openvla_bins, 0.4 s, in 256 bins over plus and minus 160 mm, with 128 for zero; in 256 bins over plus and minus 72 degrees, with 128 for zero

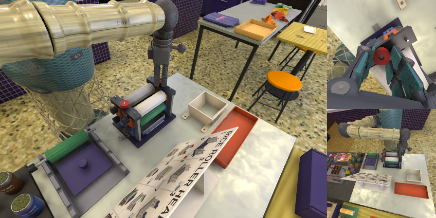R -11 -120 652, -5 68 73, -5 73 -68, 29. Base. Camera 1432, 5 -68 -73

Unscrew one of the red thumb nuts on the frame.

128 128 128 131 93 90 100 128 128 128
